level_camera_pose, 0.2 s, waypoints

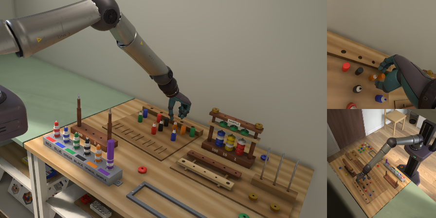R 117 531 1082, 0 100 0, 82 0 57, 33, tips 15 23 124, 24 71 125, 7 71 125, -10 40 66, -21 39 60. Base. Camera 616, 5 42 91, 99 -11 0
R529633520500600500582500557033t500500500i500500500m500500500r500500500l500500500 B500500500

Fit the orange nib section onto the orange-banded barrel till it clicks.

R529633521500600500582500557033m500499500
